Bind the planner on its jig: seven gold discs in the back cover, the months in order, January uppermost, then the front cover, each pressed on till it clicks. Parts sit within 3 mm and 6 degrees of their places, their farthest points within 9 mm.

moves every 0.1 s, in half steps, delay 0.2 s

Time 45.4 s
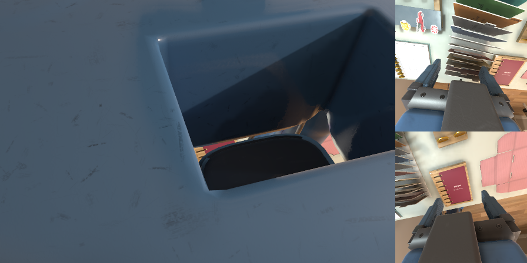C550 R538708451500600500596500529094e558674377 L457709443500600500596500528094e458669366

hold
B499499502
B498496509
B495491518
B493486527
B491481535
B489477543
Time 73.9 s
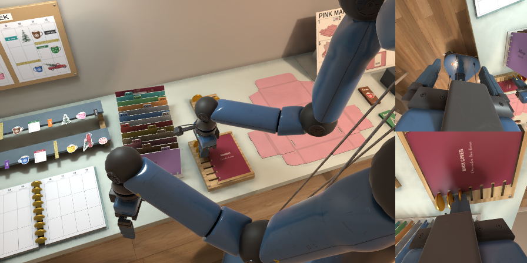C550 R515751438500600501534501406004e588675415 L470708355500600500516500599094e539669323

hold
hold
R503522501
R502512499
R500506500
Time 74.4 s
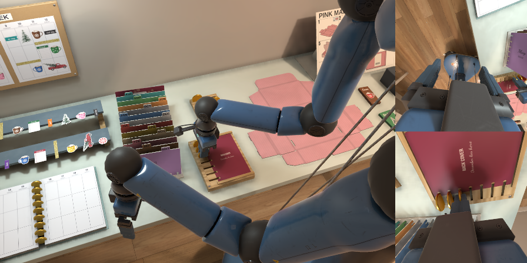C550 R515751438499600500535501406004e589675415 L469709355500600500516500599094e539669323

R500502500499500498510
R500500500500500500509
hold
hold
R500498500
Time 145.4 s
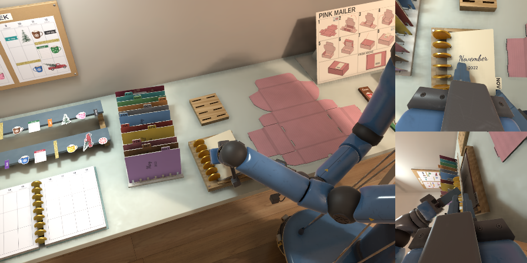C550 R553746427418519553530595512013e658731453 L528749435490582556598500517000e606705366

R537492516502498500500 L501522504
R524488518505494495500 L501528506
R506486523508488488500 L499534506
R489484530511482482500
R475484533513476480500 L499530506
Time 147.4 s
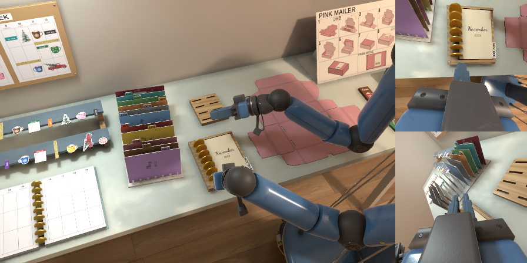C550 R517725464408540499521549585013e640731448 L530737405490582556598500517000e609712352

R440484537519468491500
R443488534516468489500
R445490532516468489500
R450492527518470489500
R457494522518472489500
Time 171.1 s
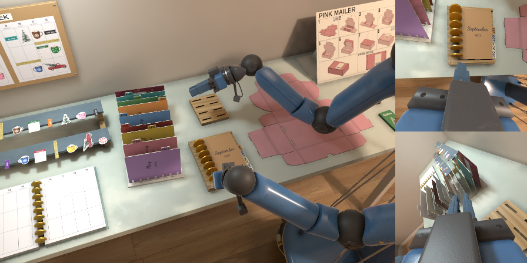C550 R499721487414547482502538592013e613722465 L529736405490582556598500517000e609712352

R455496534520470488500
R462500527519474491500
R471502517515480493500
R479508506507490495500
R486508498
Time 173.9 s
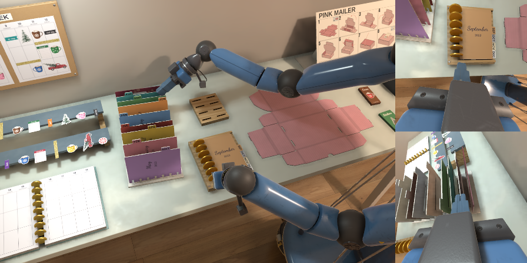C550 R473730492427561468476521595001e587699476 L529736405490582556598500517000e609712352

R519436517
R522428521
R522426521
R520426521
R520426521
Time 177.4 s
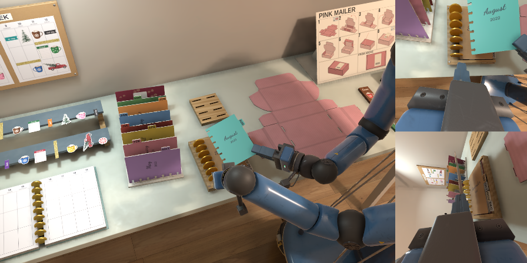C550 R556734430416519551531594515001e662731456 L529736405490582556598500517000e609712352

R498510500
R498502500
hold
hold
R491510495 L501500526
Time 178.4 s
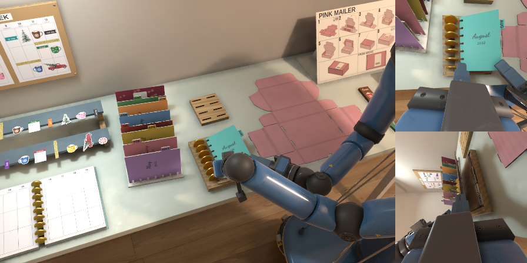C550 R552742427417520553531595511001e658731452 L530737420491582556598500517000e608709360

R489500496 L494526558
L490530536
L493520516
hold
hold
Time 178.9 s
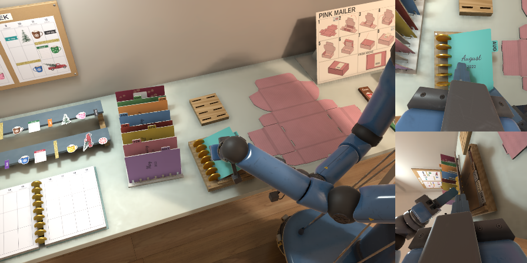C550 R550742426417520553531595511001e656732450 L528744434491582556598500517000e605704367

hold
L500512502
R500500500500500500512 L500522502
L500516502
hold
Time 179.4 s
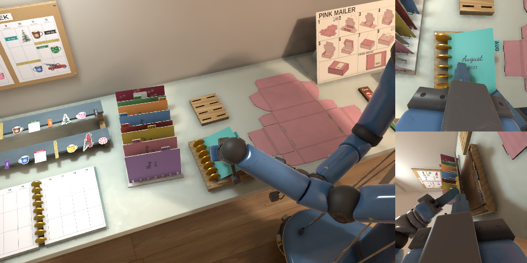C550 R550742426417521553531594511001e656732450 L528746434490582556598500517000e605705367

hold
R502500500 L500502500
R511508502502500502500 L502506500
R519516507 L504510499
R528516511504500501500 L504514499
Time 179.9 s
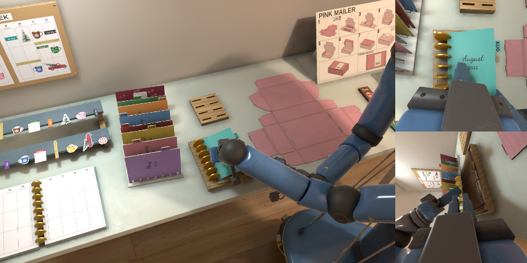C550 R551743426417520553530595512013e657732451 L528747434490582556598500517000e605705366

R535510512 L502518502
R539500513 L502522502
R539492515 L501522504
R527488518503494495500 L501528506
R510486521508488490500 L499534506
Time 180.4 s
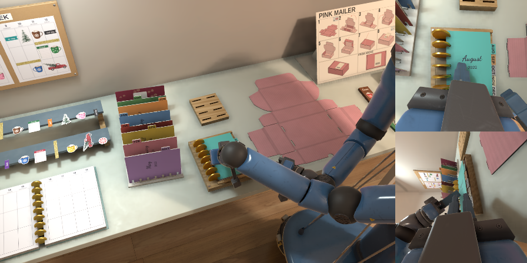C550 R561744430417518553530595514013e662730458 L529749434490582557598500517000e606705366

R492486524514482485500 L499536506
R478486524515478483500 L501532506
R468482526517476483500 L501510504
R460480525519474480500 L500482502
R456478526521474480500 L501450494
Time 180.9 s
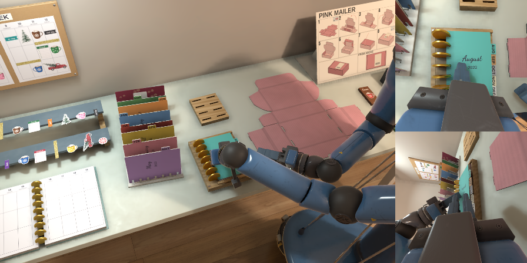C550 R559740435412523540537587531013e672728463 L529749435490582556598500517000e606705366

R454474524522472484500 L502428479
R450472525522472486500 L505444450
R444472526522472486500 L503468426500500500500
R437474525524472486500 L500486409
R433476526524472488500 L499496403
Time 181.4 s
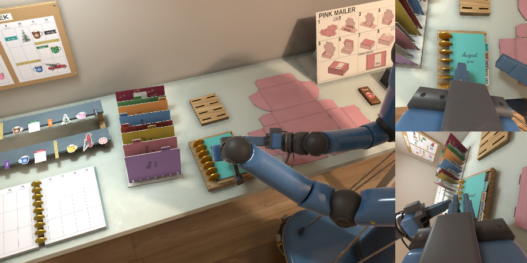C550 R545733443408532523539572557013e675729452 L529737425490582556598500518000e606707362

R432476528522472488500 L501500414
R434476528523470490500 L502498433
R433476526521468490500 L503498461
R433478524521468490500
R433480524521468490500
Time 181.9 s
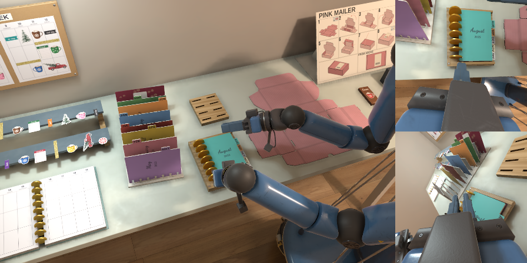C550 R527726450408538505526554580013e655732444 L530736405490582556598500518000e609712352

R433482524519468491500
R437482521518468489500
R441484521518468489500
R445486520519468491500
R448488517519468491500
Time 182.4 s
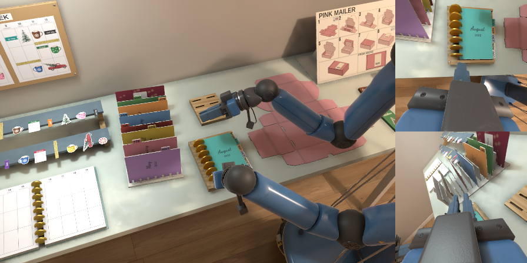C550 R508721457414548485504537593013e629729450 L530736405490582556598500518000e609712352

R452492515518468489500
R457494512516472489500
R465498508513476492500
R472500505511482494500
R480504500506490497500
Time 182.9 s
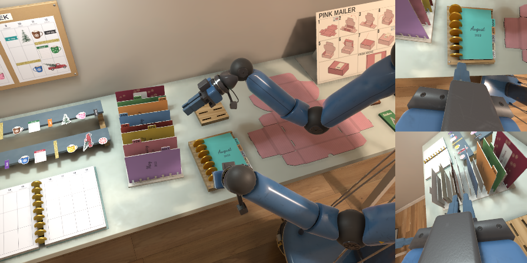C550 R496720461425559470480523595013e608721457 L530736405490582556598500518000e609712353

R485508497
R493506497
hold
hold
R489510494
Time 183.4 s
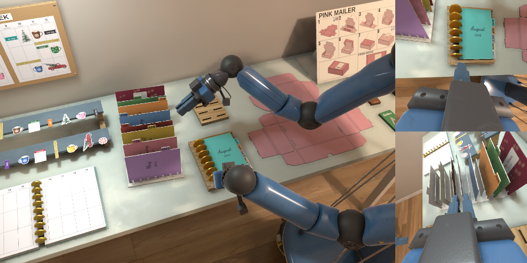C550 R492721460427561468476521595013e605719458 L530736405490582556598500518000e609712352

R474522488
R465530484
R463532484
R467530486
R471524487
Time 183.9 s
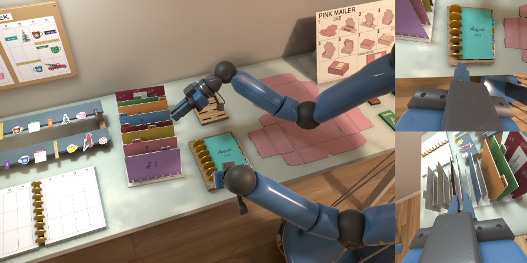C550 R485727457427561468476521595013e602717457 L530736405490582556598500518000e609712352

R484512493
R497504496
hold
R500498500500500500487
hold
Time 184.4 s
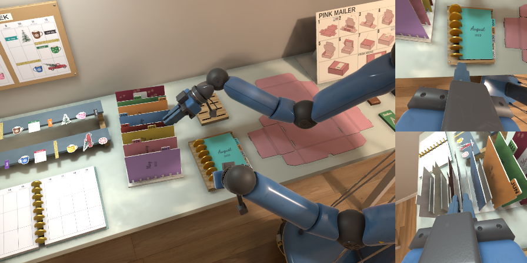C550 R481731455427560468476521595013e600716456 L530736405490582556598500518000e609712353

hold
hold
R502500500
hold
hold
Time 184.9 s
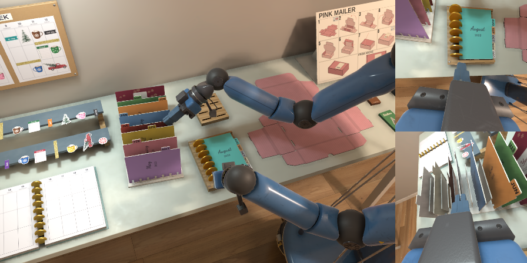C550 R481730455427560468476521595001e599716457 L530736405490582556598500518000e609712352

hold
R505484503
R510466508
R515448514
R517436517
R520426521
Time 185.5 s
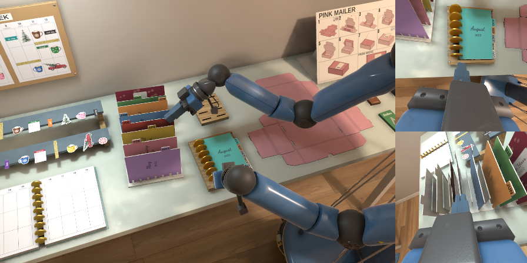C550 R483724457427561468476521595001e599715457 L530736405490582556598500517000e609712352

R522424521
R522426521
R520428521
R520426521
R522428519500502500500
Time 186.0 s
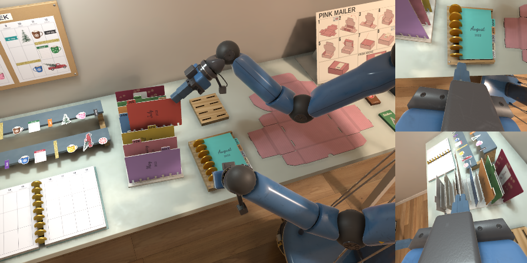C550 R489704463427561468476521595001e596712462 L530736405490582556598500517000e609712352

R526442512496508503500
R531460503489514506500
R533476494485520507500
R536488487483524509500
R541498481480526512500
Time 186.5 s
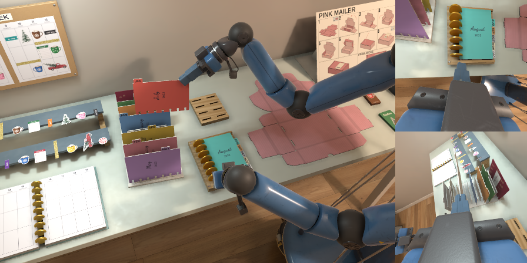C550 R497690465422556472485527595001e597713463 L530736405490582556598500517000e609712352

R544508476478528514500
R546516472478528514500
R550522471480528514500
R551528469480528514500
R553532466478530514500
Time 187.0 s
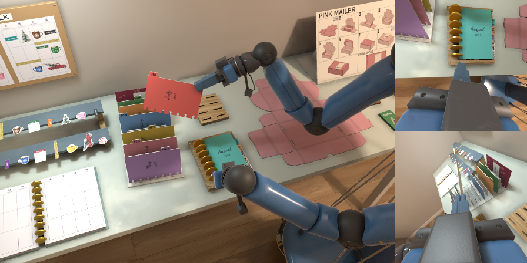C550 R509693458410542485506544589001e616725453 L530736405490582556598500517000e609712352

R555534466478530514500
R557538466480528514500
R557540466480528514500
R557542466478528512500
R557546466478528512500
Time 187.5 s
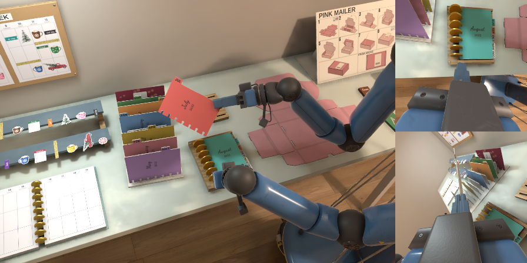C550 R524703449404529504522563575001e646732445 L530736405490582556598500517000e609712352

R555546468478528514500
R555548468478528512500
R555548468477528510500
R553548468478530512500
R550548471478530512500
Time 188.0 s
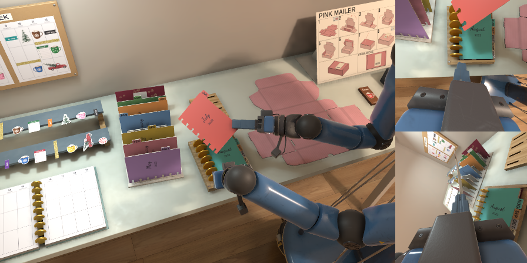C550 R540716440405521525531579553001e667730450 L530736405490582556598500517000e609712352

R548546473476530512500
R544544476476528512500
R541540479478526512500
R535540480479526510500
R527538483481522507500
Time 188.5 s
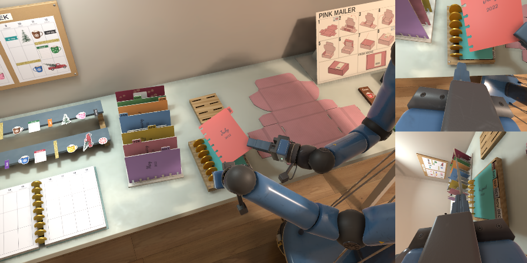C550 R553729432412518545532591526001e665730457 L530736405490582556598500518000e609712353

R520532486485516505500
R509526492490508502500
R499520496
R498510498500500500500
hold
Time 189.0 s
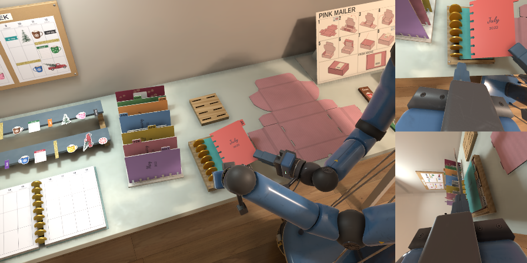C550 R557737429418520553531595511001e661731455 L530736405490582556598500518000e609712352

hold
R489510498 L501500526
R481520495 L501502555
R477518494 L502502579
R474512492 L501504589
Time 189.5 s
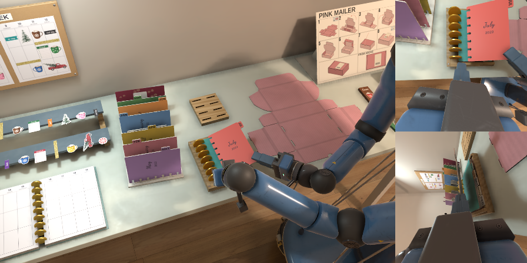C550 R555740428418520553530595511001e660731454 L530736411490582556598500517000e608711355

R476506492 L501510587
R483504493 L497518578
R489500496 L494526556
L490530534
L493520516
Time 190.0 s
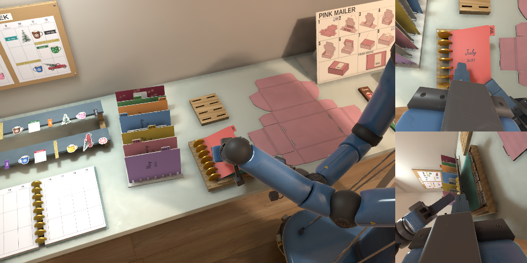C550 R549742427418520553531595511001e656732450 L529740432491583556598500517000e606706365

L499506504
hold
hold
L500512500
R500500500500500500512 L498522502
L500516502
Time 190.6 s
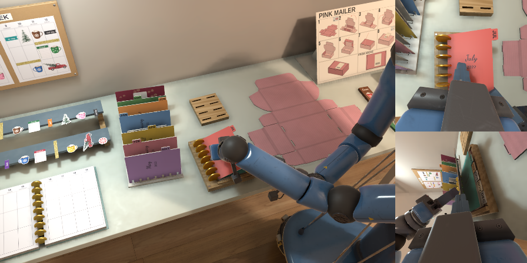C550 R549742427418520553531595511001e656732450 L528743434490582556598500518000e605704366

hold
hold
hold
hold
R502500500 L500502500
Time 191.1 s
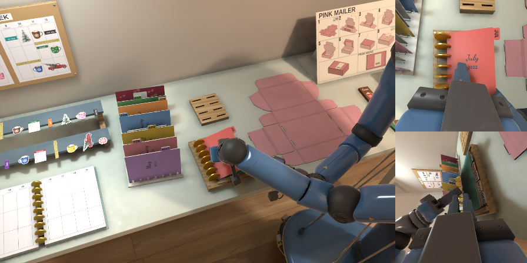C550 R549742427418520553531595511013e656732450 L528746434490582556598500517000e605705367

R511508502502500502500 L500506500
R519516507504500501500 L502510500
R528516511 L502514500
R537510514502500502500 L502518502
R541500515 L500522502
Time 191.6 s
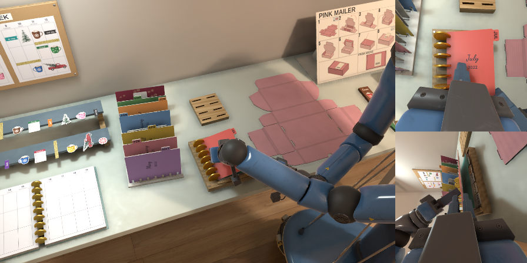C550 R553745428418519553530594513013e659731453 L528747434490582556598500517000e606705366

R538492518 L499524504
R524488520503494495500 L499528506
R506486525508486488500 L499534506
R487484533511480482500 L499536506
R474482535513476480500 L499532506
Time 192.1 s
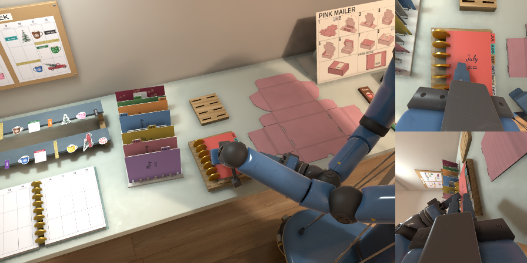C550 R562742432415519549532593518013e667729461 L529749434489582557598501518000e606705366

R462480537517474479500 L499510504
R454480541517474479500 L500482502
R448476542519474478500 L501450494
R446470542519474482500 L502428479
R443466543522474486500 L503444451
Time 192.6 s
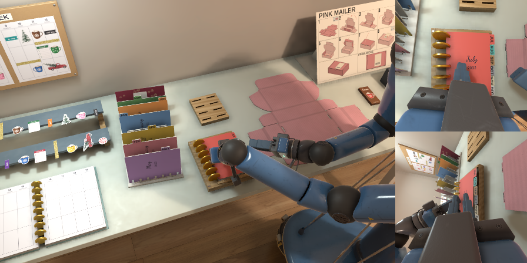C550 R551737443411531532543581540013e677727457 L528744435490583556598500517000e606705367

R437468546524474488500 L503470426
R431470547525474490500 L500488409
R427474547525472492500 L499496405
R425474550523470492500 L501498414
R427472549523470492500 L502496431
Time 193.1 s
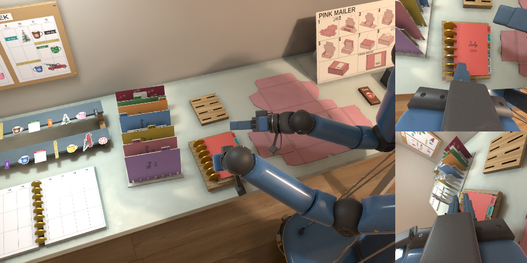C550 R534728456408535517537565566013e664731444 L529736414490582556598500518000e608710357

R429472549521468492500 L503498461
R427476547521468492500
R427478547519468493500
R431480547519466491500
R435480544519466491500
